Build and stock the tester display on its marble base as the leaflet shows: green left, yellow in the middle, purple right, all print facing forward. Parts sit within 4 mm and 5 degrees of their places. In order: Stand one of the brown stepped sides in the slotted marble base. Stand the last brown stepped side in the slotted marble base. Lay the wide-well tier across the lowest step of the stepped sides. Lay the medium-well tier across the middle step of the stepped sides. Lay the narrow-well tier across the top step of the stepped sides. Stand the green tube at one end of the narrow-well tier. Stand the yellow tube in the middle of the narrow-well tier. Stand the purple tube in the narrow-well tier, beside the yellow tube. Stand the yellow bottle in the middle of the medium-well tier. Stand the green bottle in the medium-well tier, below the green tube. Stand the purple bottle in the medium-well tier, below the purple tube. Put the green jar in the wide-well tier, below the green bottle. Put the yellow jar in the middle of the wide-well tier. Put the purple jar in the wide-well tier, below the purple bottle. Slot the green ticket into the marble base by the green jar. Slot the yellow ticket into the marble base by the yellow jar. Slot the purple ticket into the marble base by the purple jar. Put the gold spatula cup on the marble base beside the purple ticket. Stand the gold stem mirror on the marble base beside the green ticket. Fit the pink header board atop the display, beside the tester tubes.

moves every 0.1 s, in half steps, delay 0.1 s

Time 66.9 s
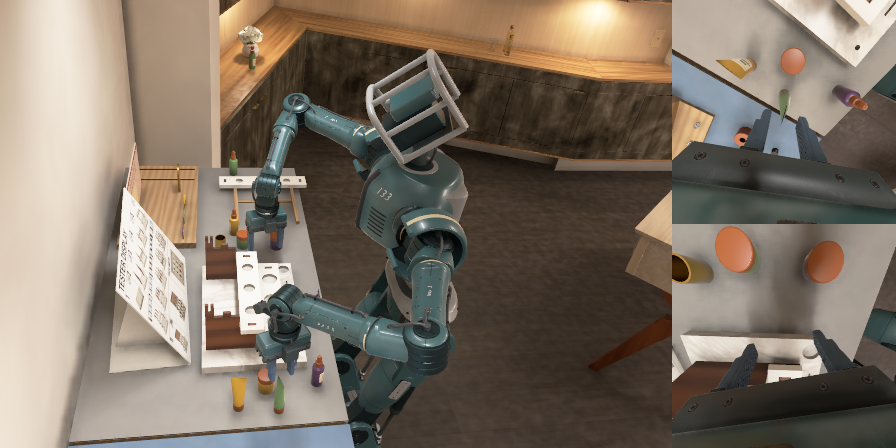C536 R475788610500600501591499542078e491706678 L496774479500600500588500548036e562708444

R498498528497490499500
R495498561495478498500
R494498586494470496500
R492496596493468495500
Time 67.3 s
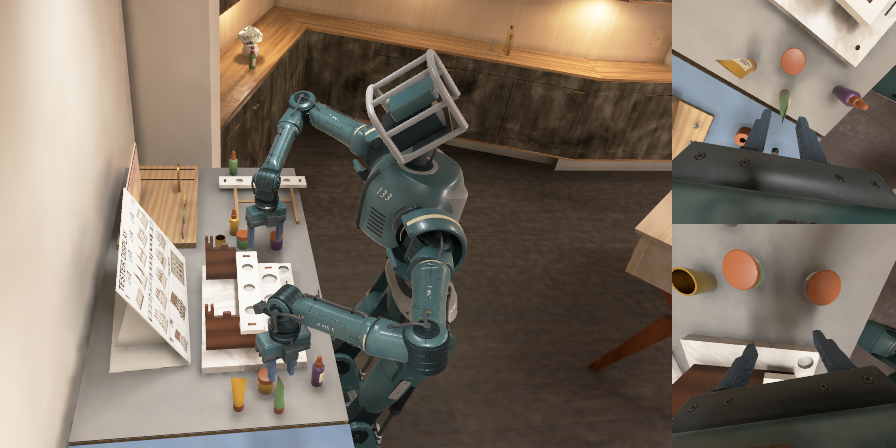C536 R474788619501600499586500551078e495706684 L496774479500600500588500548036e562708444

R492496600493466495500
R492498605495466494500e573502555
R492498605495464494500
R492496603494464492500
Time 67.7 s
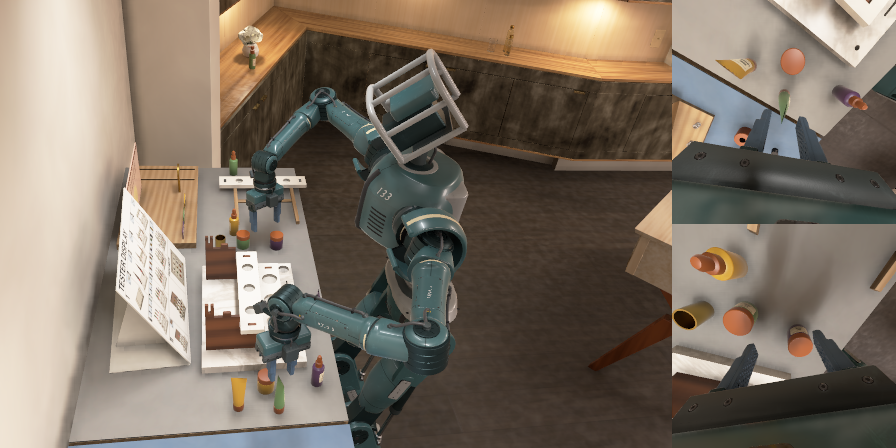C536 R473787640507600494571499570078e511707698 L496774479500600500588500548036e562708444

R492496605495464491500
R493496606496464493500
R494496608496464493500
R493496606496464493500
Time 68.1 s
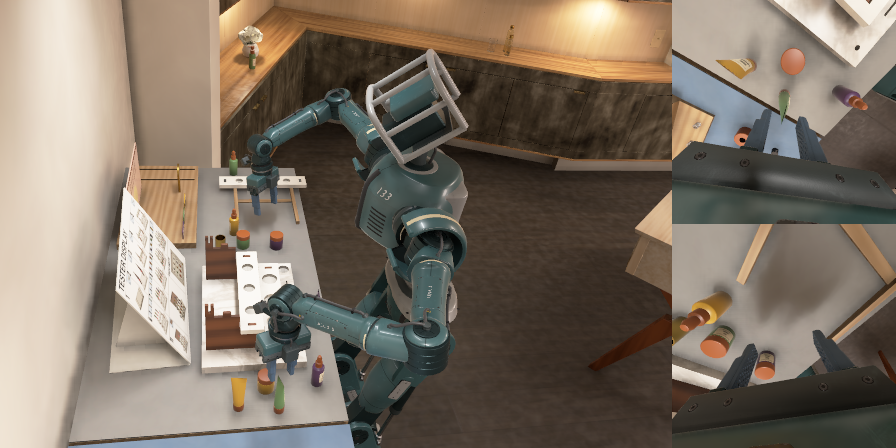C536 R472786663515598492550499587078e523710705 L496774479500600500588500548036e562708444

R492498605498464492500
R493498606499464489500
R493502606499464489500
R492506605500464491500
